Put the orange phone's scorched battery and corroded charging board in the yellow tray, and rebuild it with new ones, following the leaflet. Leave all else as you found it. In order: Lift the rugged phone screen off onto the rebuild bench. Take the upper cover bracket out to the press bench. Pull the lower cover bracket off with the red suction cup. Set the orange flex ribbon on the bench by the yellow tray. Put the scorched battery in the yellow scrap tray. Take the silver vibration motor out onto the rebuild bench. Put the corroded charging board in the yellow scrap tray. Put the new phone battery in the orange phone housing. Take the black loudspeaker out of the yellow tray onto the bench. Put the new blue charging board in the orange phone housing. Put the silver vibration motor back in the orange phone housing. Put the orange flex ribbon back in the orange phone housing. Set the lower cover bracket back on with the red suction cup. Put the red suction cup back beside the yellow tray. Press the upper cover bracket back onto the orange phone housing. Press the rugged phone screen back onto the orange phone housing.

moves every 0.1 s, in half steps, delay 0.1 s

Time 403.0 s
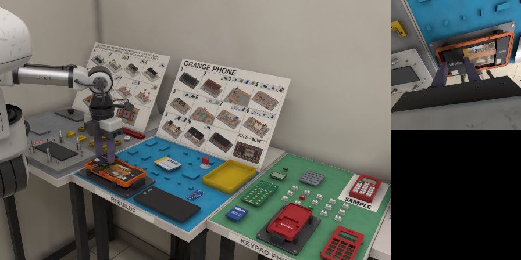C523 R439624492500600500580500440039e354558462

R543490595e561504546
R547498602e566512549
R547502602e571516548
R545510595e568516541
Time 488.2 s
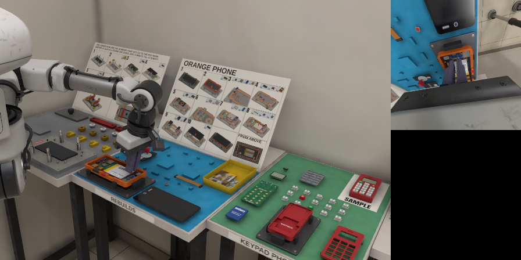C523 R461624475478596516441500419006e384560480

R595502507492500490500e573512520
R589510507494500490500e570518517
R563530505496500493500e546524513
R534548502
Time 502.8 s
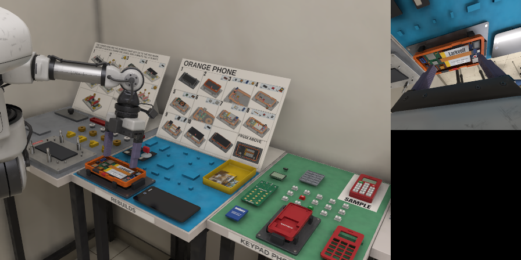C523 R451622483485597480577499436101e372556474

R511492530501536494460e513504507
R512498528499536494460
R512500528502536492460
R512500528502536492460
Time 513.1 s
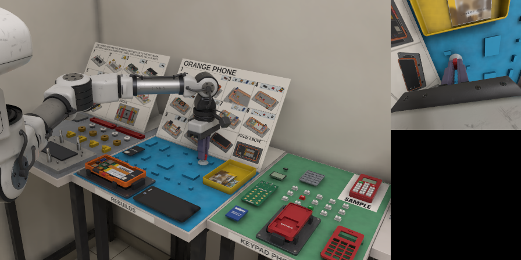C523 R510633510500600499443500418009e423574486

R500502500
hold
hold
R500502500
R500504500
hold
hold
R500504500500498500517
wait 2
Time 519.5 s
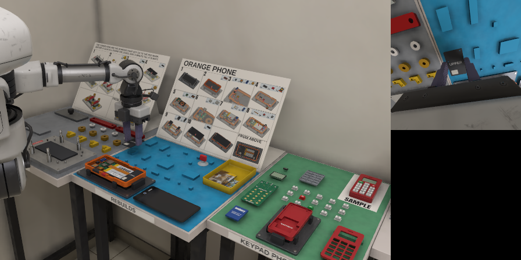C523 R453626524500600500580500441039e376566478

R468472435e452476470
R461490416e439484463
R457500405e436488458
R458502403e439492456
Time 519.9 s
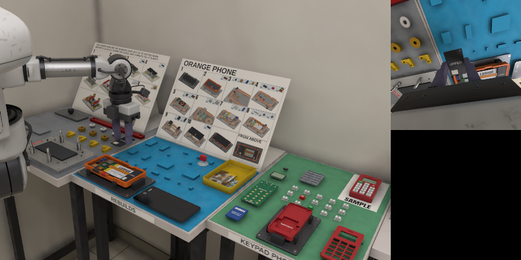C523 R447621510501600501580500441039e366562472

R458510410e443492455
R463518421
R475530449
R489536477
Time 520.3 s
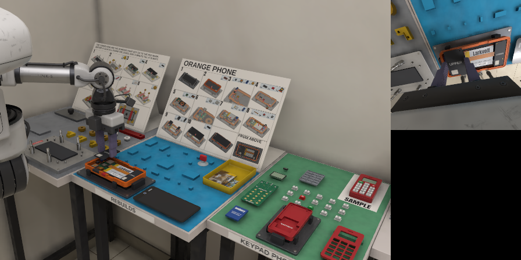C523 R439623492501600501580500440039e354560463

R498526493
hold
hold
hold
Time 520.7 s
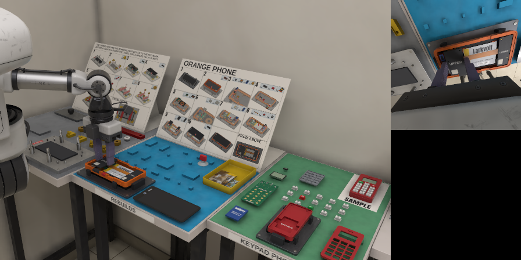C523 R438628491501600500580499440030e352563462

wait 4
R500498500500500500484
R500494500
hold
hold
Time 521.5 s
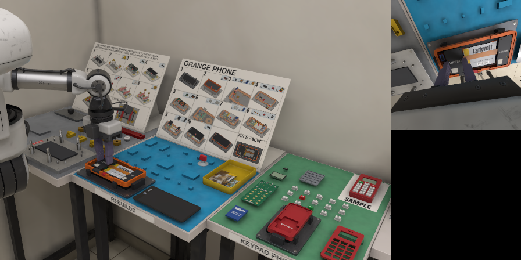C523 R438627491501600500580499440030e352563462

hold
hold
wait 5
R502500500
hold
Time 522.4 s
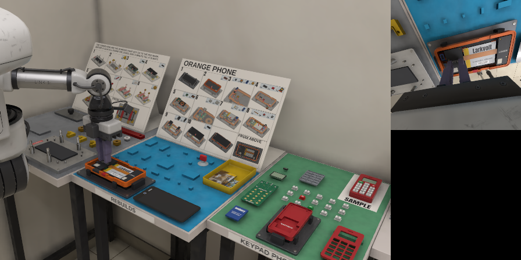C523 R438627491501600500580499440014e352562462

hold
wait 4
R500508498500498502500
R500514498
R500512500
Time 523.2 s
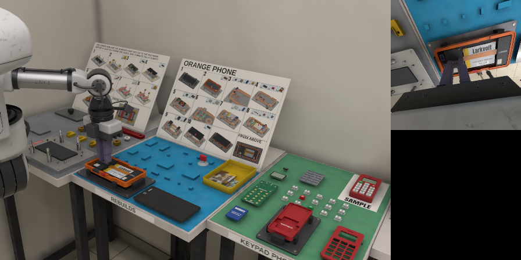C523 R438627491500600500581500441014e352562463

hold
hold
hold
R500512500
R500518500
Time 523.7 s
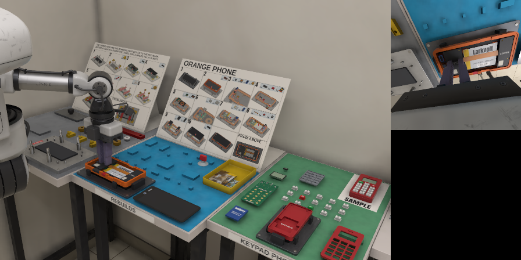C523 R439629491500600500581500441014e353563463

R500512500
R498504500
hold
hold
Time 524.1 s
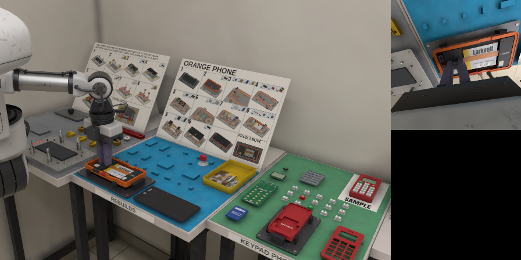C523 R439629491500600500581500441014e353563463

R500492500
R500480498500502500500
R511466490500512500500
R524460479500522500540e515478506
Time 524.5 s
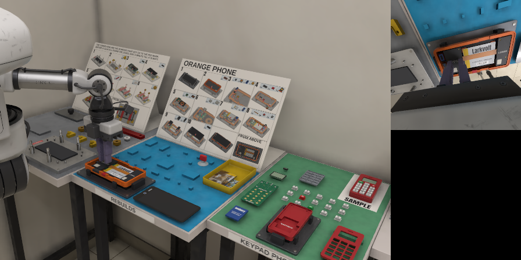C523 R439626490500600500580500440014e353563463

R536472472500530500540e523482514
R541488467500534500540e528494521
R544500463500538500540e533504526
R544500461500538500540e535506527
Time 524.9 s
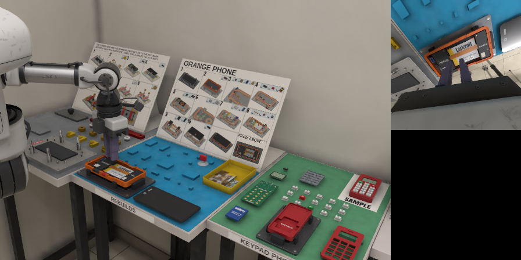C523 R446621484500600500565500424025e357560465

R544500461500538500540e537504525
R544500463500538500540e539502526
R544500463500538500529e541504526
R546500464498538500500e545500525
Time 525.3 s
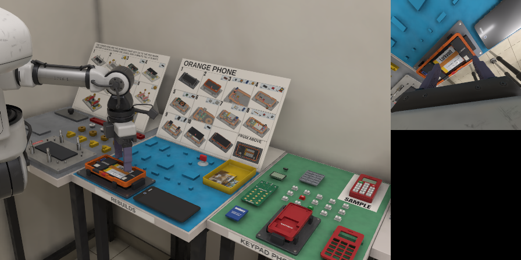C523 R456621476500600500542501409083e364561471

R546502464498538500500
R544500463500538500500
R544500463500538500500
R544500463500538500500
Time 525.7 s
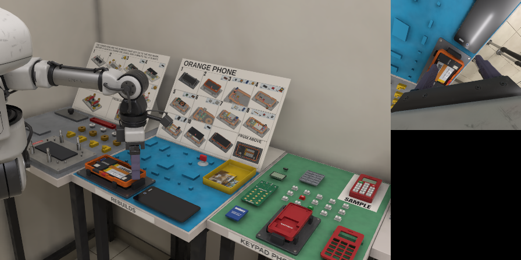C523 R465621469499600500515500401090e374561476

R546500464500538498500
R544500461500538498500e553498517
R544500461500538500500
R544500463500538500500
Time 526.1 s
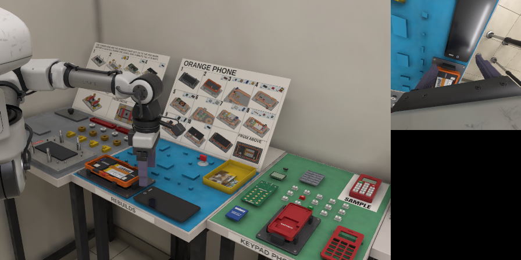C523 R474621461500600500488500401090e385562481

R546500464498538500500
R544500463498538500500
R544500463500538500500e559504510
R543504465500538498500e558502506
